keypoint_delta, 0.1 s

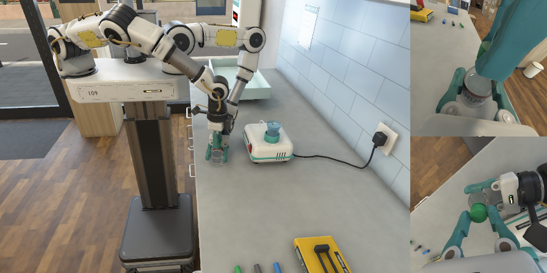R 39 491 693, 1 100 0, 28 0 96, 28. L 37 557 686, -19 25 -95, -98 0 20, 46. Camera 1496, 0 56 83, 100 1 0

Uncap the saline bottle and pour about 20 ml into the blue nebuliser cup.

R500499499520500509476500491 L501499499509502499491502503
